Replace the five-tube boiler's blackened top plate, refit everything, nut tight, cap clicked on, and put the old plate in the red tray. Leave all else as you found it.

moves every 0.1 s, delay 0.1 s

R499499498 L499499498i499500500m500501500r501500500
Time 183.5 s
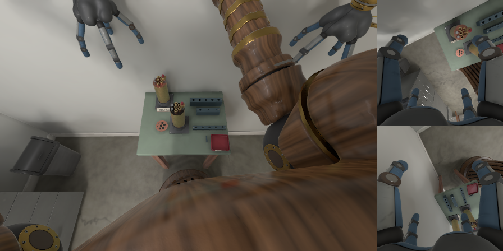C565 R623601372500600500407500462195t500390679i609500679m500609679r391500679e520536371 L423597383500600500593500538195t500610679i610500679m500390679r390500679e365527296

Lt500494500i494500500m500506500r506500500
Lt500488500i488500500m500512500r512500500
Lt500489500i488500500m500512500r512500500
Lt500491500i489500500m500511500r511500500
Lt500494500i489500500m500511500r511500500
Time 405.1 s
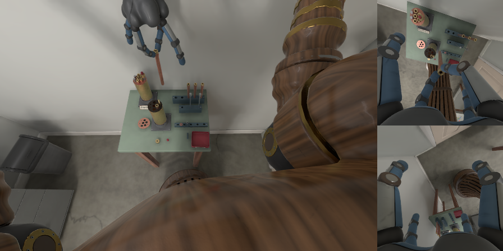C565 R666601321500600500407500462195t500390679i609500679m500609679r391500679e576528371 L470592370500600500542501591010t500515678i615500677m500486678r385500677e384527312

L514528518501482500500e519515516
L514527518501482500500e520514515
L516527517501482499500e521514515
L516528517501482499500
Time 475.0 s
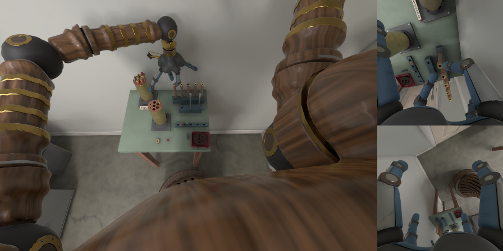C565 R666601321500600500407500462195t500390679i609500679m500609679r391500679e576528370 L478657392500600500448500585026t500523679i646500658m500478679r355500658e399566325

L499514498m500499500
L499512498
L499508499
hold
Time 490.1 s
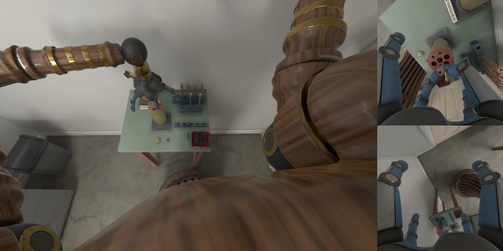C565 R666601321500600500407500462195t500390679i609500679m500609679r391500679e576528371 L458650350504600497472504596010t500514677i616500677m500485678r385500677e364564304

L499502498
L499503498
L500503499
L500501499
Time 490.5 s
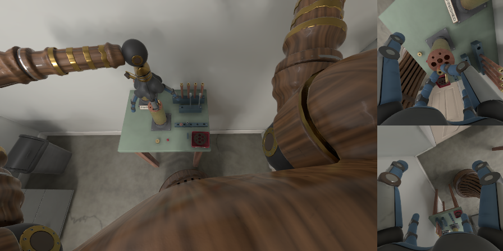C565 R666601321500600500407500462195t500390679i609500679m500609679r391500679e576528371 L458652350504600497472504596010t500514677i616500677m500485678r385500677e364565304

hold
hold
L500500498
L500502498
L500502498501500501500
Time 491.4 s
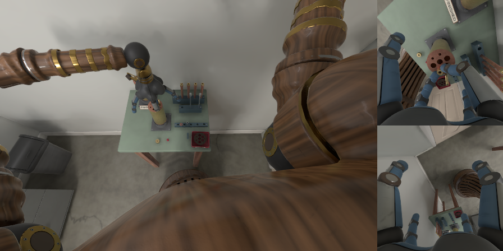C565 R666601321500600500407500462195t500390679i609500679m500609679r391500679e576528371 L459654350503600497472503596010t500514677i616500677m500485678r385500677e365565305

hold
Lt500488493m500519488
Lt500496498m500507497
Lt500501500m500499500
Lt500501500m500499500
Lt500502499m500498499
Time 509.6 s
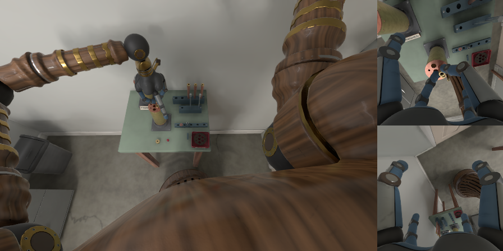C565 R666602321500600500407500462195t500390679i609500679m500609679r391500679e576529371 L458651356503600497587499549007t500513677i615500677m500486677r385500677e366573305

L499501498
L500502498
L500503498
L499504499
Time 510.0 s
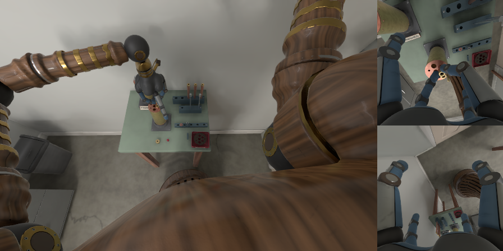C565 R666602321500600500407500462195t500390679i609500679m500609679r391500679e576529371 L458652356503600497587499549007t500513677i615500677m500486677r385500677e366573305

hold
hold
hold
L500498498
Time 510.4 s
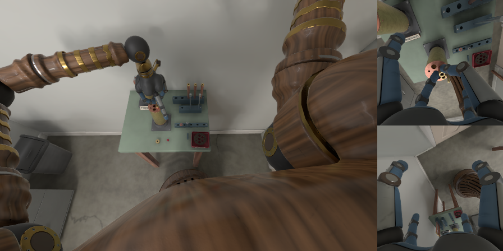C565 R666602322500600500407500462195t500390679i609500679m500609679r391500679e576529371 L458653356503600497587499549007t500513677i615500677m500487677r385500677e366573305

L499495498
L499495499
L498496499500500499500
L498498499
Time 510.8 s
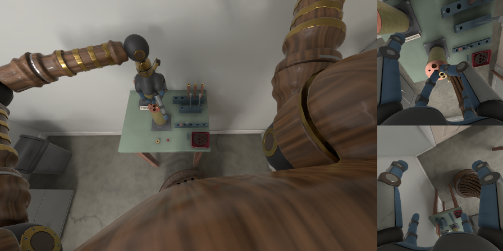C565 R666602321500600500407500462195t500390679i609500679m500609679r391500679e576529371 L458651356504600496587498549007t500513677i615500677m500487677r385500677e366573305

L498500499
L499501499
L500502499
L500503498
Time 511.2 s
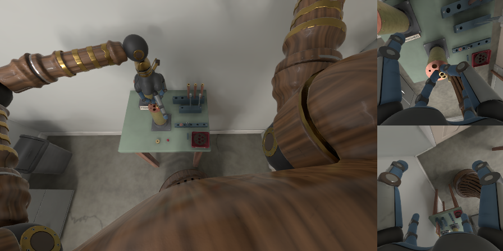C565 R666602321500600500407500462195t500390679i609500679m500609679r391500679e576529371 L458652356504600496587498549006t500513677i615500677m500487677r385500677e366573305

L499504498
hold
hold
hold
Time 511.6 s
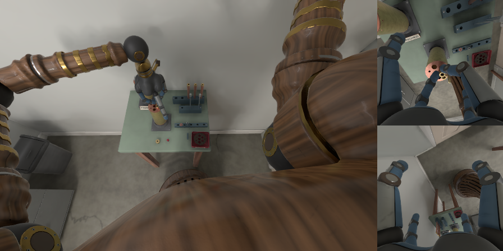C565 R666602321500600500407500462195t500390679i609500679m500609679r391500679e576529371 L458653357504600497587498549006t500513677i615500677m500487677r385500677e366574305

hold
L499498499
L499494498
L501494498500500501500
L502497498
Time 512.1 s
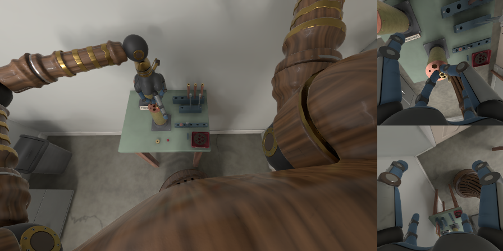C565 R666602321500600500407500462195t500390679i609500679m500609679r391500679e576529371 L458651356504600496587499549006t500513677i615500677m500487677r385500677e366572305

L501499498500500501500
L500500499
L500501499
L500502498
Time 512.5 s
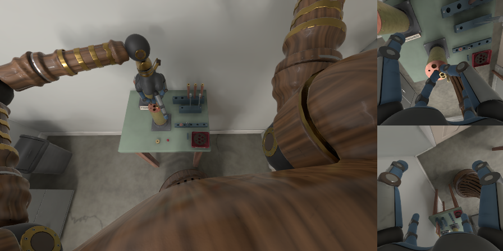C565 R666602321500600500407500462195t500390679i609500679m500609679r391500679e576529371 L458652356503600496587500549006t500513677i615500677m501487677r385500677e367572306

L499503498
L499503499
hold
L500502498
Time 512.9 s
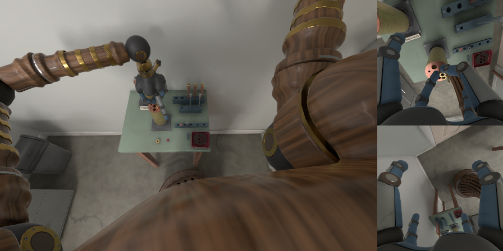C565 R666602321500600500407500462195t500390679i609500679m500609679r391500679e576529371 L458653357503600496587500549005t500512677i615500677m501488676r385500677e367573306

hold
hold
L499498498
L499494498
L499495498
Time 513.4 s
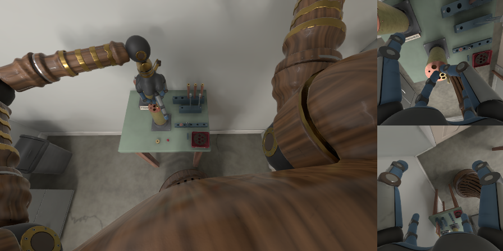C565 R666602321500600500407500462195t500390679i609500679m500609679r391500679e576529371 L458652356503600496587500549005t500512677i615500677m501488676r385500677e367572306

L498496498501500499500
L498498498t500486492m498519488
L499500498
L499502498m496519488
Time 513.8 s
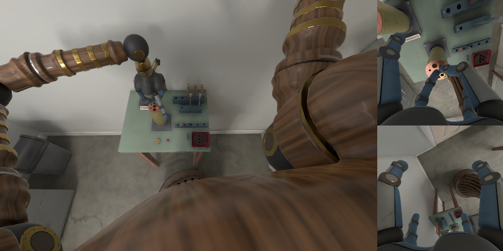C565 R666602321500600500407500462195t500390679i609500679m500609679r391500679e576529371 L458651356503600497587498549001t500510676i615500677m502489676r385500677e366572305

L499502498
L499503498m497519488
L500503498
L500502498
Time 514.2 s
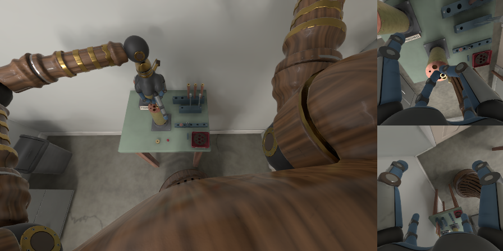C565 R666602321500600500407500462195t500390679i609500679m500609679r391500679e576529371 L458653356503600497587498549000t500509675i615500677m500490676r385500677e366573305

hold
hold
L499498498e501503501
L500494498e501503501
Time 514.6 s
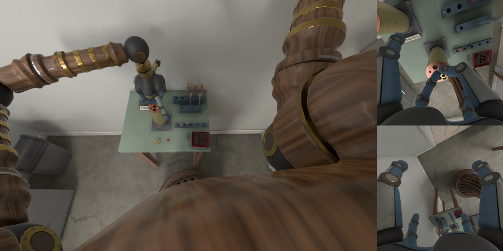C565 R666602321500600500407500462195t500390679i609500679m500609679r391500679e576528371 L458652356503600497587499549000t500509675i615500677m500490676r385500677e366573305

L501494499499500500500m499518488e502501502
L501496500
hold
L500500498t500491494m500516489
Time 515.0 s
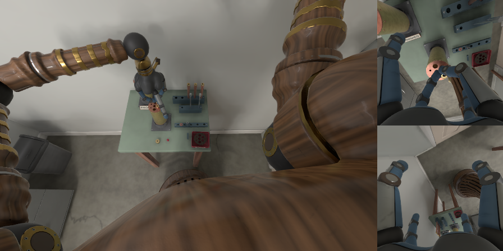C565 R666601321500600500407500462195t500390679i609500679m500609679r391500679e576528371 L458650357503600496587499549000t500507674i615500677m500493674r385500677e366572305

L500502498
L499503498t500503504i531500480m500496505r469500481
L499504499
L499505498t500502504m500497504
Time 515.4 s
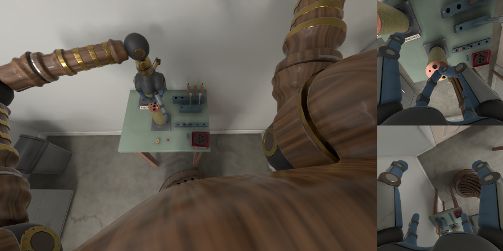C565 R666601321500600500407500462195t500390679i609500679m500609679r391500679e576528371 L458651357503600496587499549000t500510678i637500665m500494675r362500665e366573306

L499506498t500497501m500499503
Lt500495500
Lm501498504
Lt500493496m501499501
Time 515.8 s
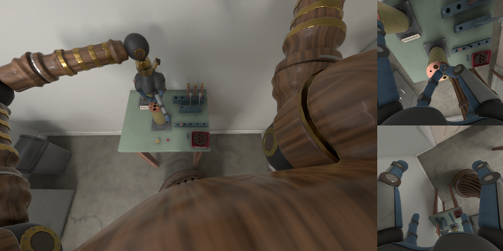C565 R666601322500600500407500462195t500390679i609500679m500609679r391500679e576528371 L458651357503600496587499549000t500511681i646500658m499497676r354500658e366573306

Lt500490494i498500502m501503498r502500502
L500502498t500495495m501498499r502500501
L500497498500500501500t500505498i499500501m501489502r501500500
L500491497t500515501i501500499m501483503r499500499
